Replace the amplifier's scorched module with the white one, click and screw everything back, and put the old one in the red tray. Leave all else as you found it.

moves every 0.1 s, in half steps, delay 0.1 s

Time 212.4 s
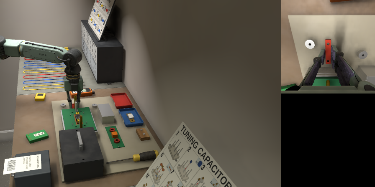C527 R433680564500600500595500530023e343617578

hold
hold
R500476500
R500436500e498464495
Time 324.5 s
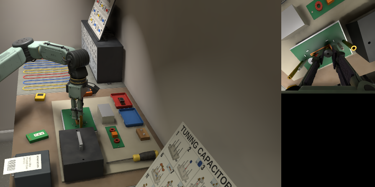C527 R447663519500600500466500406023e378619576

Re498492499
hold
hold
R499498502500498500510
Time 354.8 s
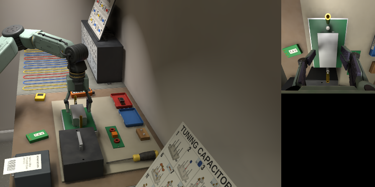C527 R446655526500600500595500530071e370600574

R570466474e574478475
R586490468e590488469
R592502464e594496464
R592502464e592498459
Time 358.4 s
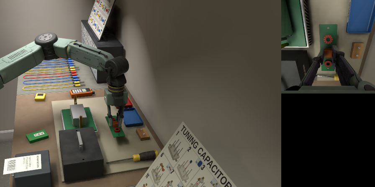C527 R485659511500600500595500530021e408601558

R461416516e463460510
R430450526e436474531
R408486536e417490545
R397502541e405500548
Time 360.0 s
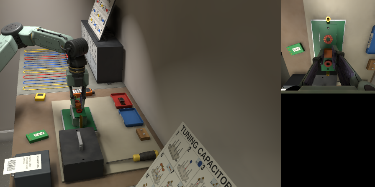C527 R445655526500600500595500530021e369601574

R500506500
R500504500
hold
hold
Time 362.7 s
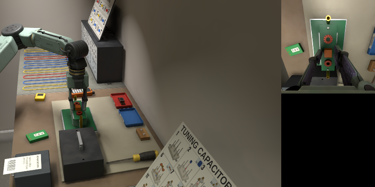C527 R445657526500600500595500531036e369602574

R501484492
R506454476
R511450450e534466482
R516474424e551468478
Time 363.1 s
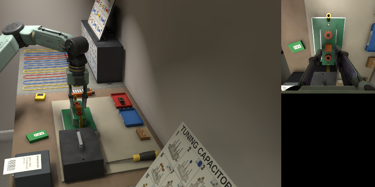C527 R446649520500600500595500531036e373597572

R517496409e568480475
R519502406e584510477
R519502406e585514474
R519502406e579498464
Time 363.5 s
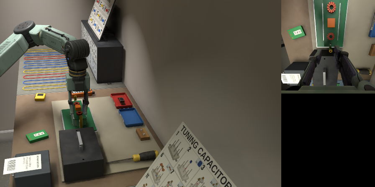C527 R450649503499600500595500530036e385596568

R519500406e574484454
R518500408e580502452
R519502406e582516451
R519502406e577510444
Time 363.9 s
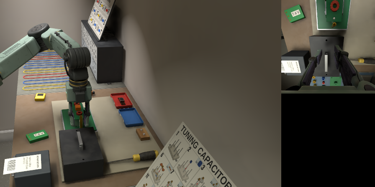C527 R454649482499600500595501531036e403595559

R515502426e553498453
R506500466
hold
hold
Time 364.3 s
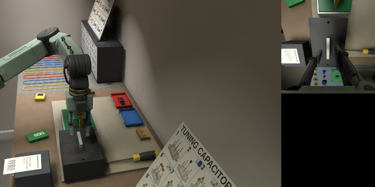C527 R456649470499600500595500531036e415596549

hold
hold
R500520500
R500540500
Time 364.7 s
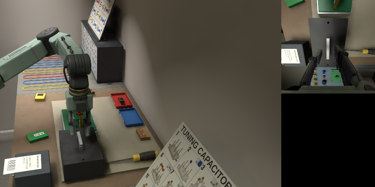C527 R456651470500600500595500531036e415597550

R500550500
R500544500
R500526500
hold
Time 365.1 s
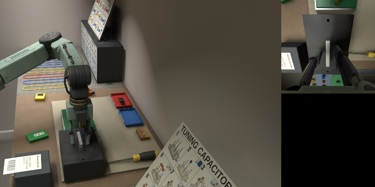C527 R456660470499600500595500531036e416601551

hold
R500500500498502499464
hold
R500500500500500500500
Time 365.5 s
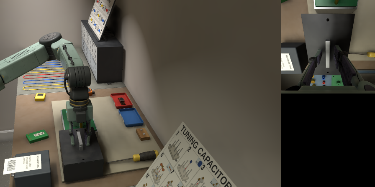C527 R456660470500600499595500530030e416602551

hold
hold
hold
hold
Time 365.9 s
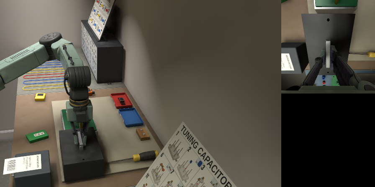C527 R456660470500600499595500530011e416602551

hold
hold
hold
R499464502e493476497
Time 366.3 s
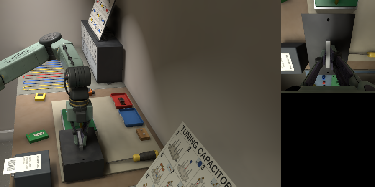C527 R456660470500600499595500530011e416601551

R499426502e488460493
R500408500e490458489
R500410500e492464488
R500412500e492464488
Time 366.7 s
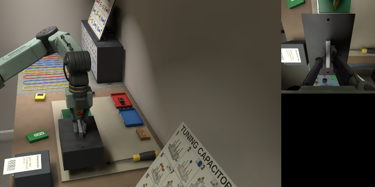C527 R456645470500600499595500530011e414595550

R499414502e490464487
R497422518e481470498
R492436538
R489464561
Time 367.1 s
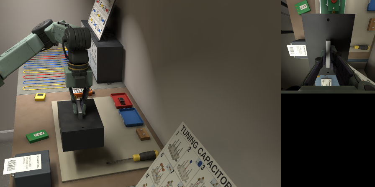C527 R455626474500600499595500530011e410587549

R486488577
R485498585e445516550
R482500586
R482498586
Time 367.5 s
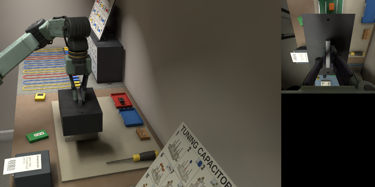C527 R452624492500600499595500530011e399591560

R483498584
R483498584e441514535
R483498584e425490528
R483500584e426492525
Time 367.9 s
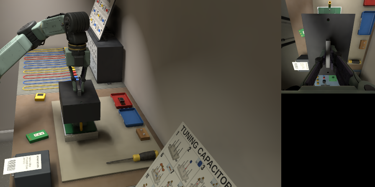C527 R448625510500600499595500530011e385594568

R484504582e438506523
R486520568e441500516
R490536548e451500512
R495546526e472510510
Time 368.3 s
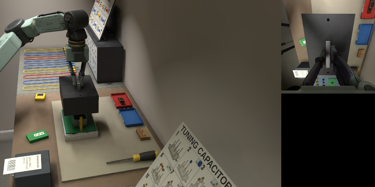C527 R445630525500600499595500530011e372595572

R499550508
R500554500
R500552500
R498552499500498500500e496526509
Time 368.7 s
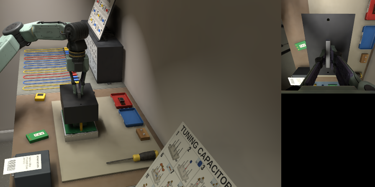C527 R445642526500600500595500530011e371601574

R498550499e495520507
R500530500
hold
hold
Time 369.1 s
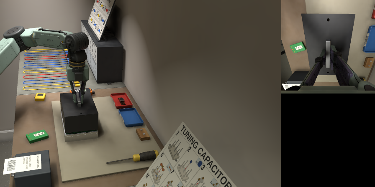C527 R445649526500600499595500531011e371604575

hold
R499498497
R499500497
R499502497
R498506499
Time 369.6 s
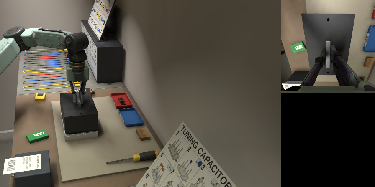C527 R445649526500600500595500531011e371604575

R500506500
R500506500
R500504500
R500504500
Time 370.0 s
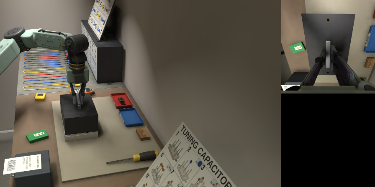C527 R445651526500600500595500531011e371605575

hold
hold
R500502500500500500525
hold
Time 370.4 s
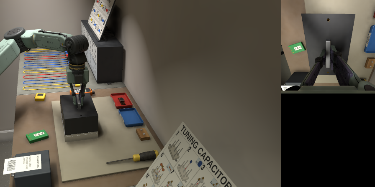C527 R445651526500600499595500531011e371606575

hold
hold
hold
hold
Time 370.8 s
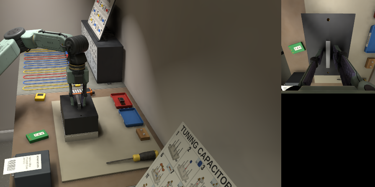C527 R445652526500600499595500531035e371606575

hold
hold
R503478499500500500481
R510438498e509464489
R532428492
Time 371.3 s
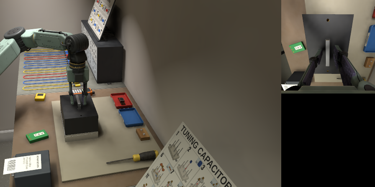C527 R446645526500600499595500531028e372602574

R568456484
R594488480
R602500476e590488463
R600500476e586490459
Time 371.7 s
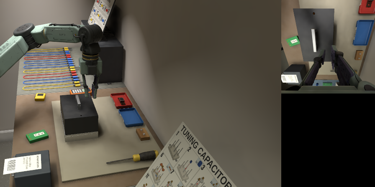C527 R464640522499600499595501531017e389598568

R600500476e584496456
R602502476e584500451
R604502477e582502446
R601502478e580506441
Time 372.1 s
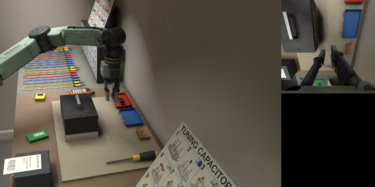C527 R486639517499600499595501531017e407598557

R602502476e577506433
R604504477e576506424
R604504477e576508415
R589524480e566518424
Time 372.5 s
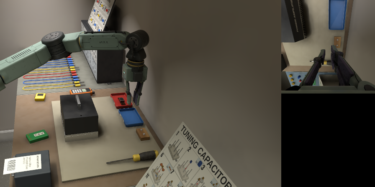C527 R508639512499600499595501531017e425599540

R565558485e545534452
R540586493e524542484
R519598497
R505602498
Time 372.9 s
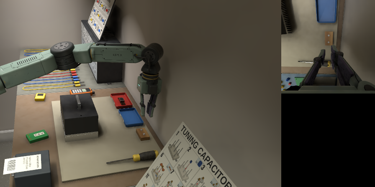C527 R517655510499600499595501531017e432608534

R500606500
R499582502e497536516
R500538500
hold
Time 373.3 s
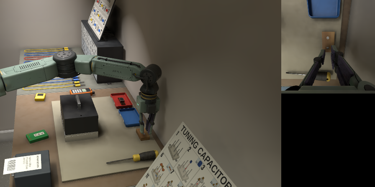C527 R517672510500600500595500531017e431616538

hold
hold
R499508502
R497514501
R499520502
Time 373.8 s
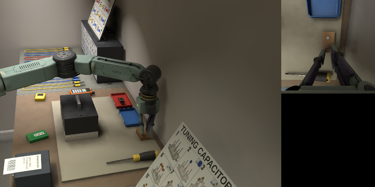C527 R517673510500600500595500531017e431616538

R499518502
R499512502
hold
hold
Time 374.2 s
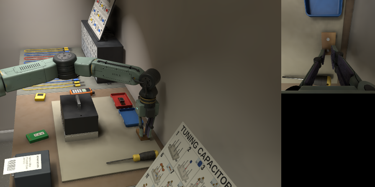C527 R517676510500600500595500531017e431618539

R500500500500500500490
hold
hold
hold
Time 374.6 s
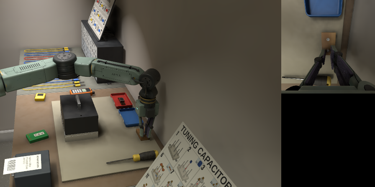C527 R517676510500600500595500531009e431618539

hold
hold
R500500500500500500497
hold
